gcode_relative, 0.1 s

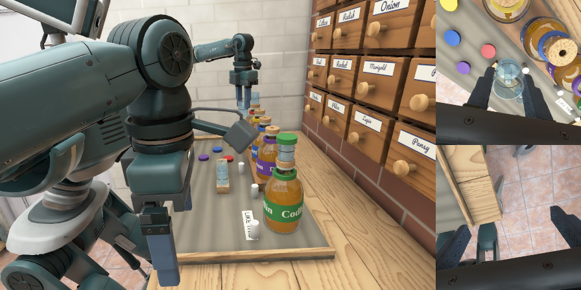R 310 -318 234, 0 0 -100, 0 -100 0, 110. L 457 306 253, 0 0 -100, 52 -85 0, 37. Base. Camera 371 -546 443, -2 93 -38, 100 0 -5

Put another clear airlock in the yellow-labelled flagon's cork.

T2 G91 G1 X13.6 Y13.9 Z11.3 A0.2 B0.1 C-3.2 S35.3
